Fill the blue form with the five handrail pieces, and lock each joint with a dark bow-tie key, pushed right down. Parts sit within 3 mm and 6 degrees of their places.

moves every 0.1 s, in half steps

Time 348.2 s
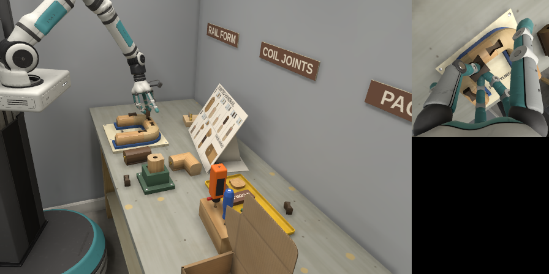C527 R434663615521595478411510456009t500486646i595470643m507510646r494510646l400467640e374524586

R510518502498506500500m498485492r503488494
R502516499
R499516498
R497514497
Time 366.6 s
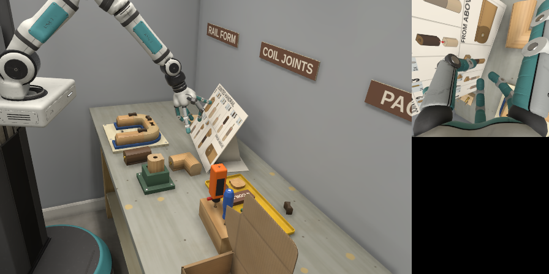C527 R497645555541591508417534545035t500474646i613463629m515521647r485521647l389464631e399518530

B530442500
B531440500
B532438500
B532438500
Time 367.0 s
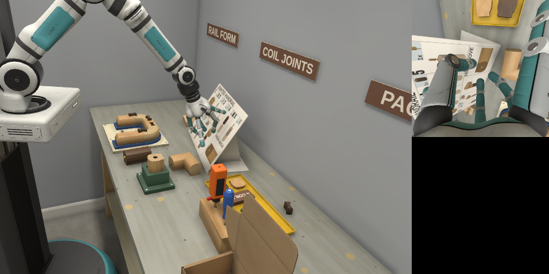C527 R511645529541591508417534545035t500474646i613463629m515521647r485521647l389464631e414518504

B532438501
B531440500
B530442500
B528445500
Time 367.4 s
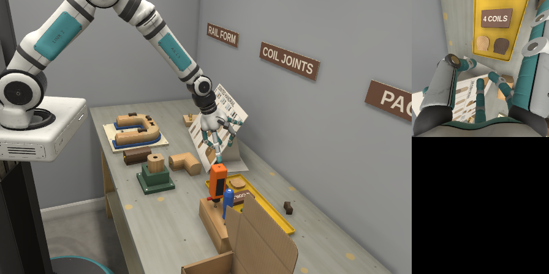C527 R526645503541591509417534545035t500474646i613463629m515521647r485521647l389464631e428518477

B526448500
B524453500
B522458500
B519463500
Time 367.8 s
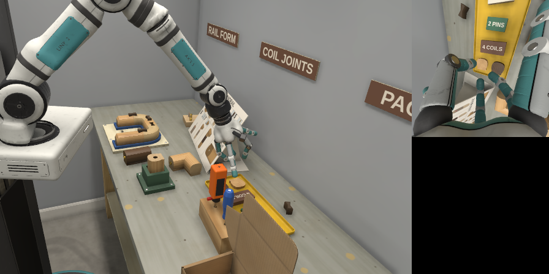C527 R537645483541591509417533545035t500474646i613463629m515521647r485521647l389464631e440518457

B516469500
B512476500
B508483500
B505490500
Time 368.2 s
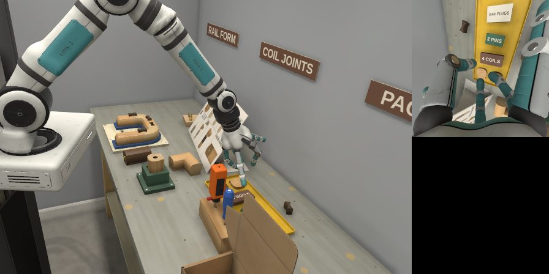C527 R542645474541591509417533545035t500474646i613463629m515521647r485521647l389464631e446518446

hold
hold
hold
hold
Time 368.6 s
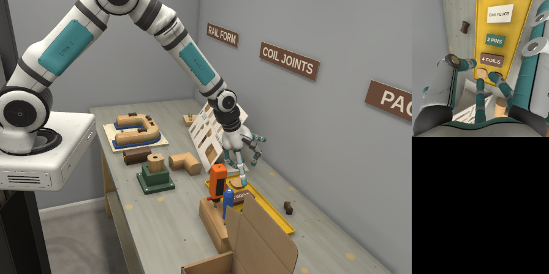C527 R542645474541591508417534545035t500474646i613463629m515521647r485521647l389464631e446518445

hold
R516504496498496501500
R534514494493490502500
R558526492491484504500
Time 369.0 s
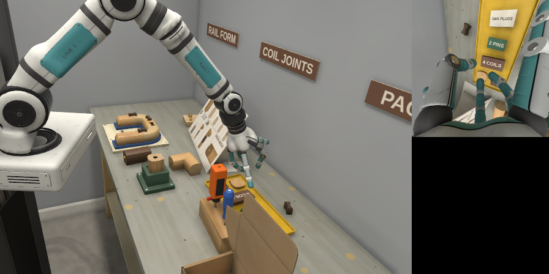C527 R548648473539592507414534539035t500474646i613463629m515521647r485521647l389464631e450521445

R574532492488478505500
R589540490484472506500
R596546489482468506500
R589548492482468506500
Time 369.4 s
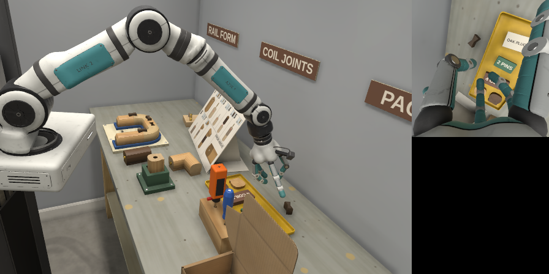C527 R568658471533594504406532515035t500474646i613463629m515521647r485521647l389464631e464538446

R576546493483470504500
R555546496487478501500
R535544499494488500500
R521538499498494500500
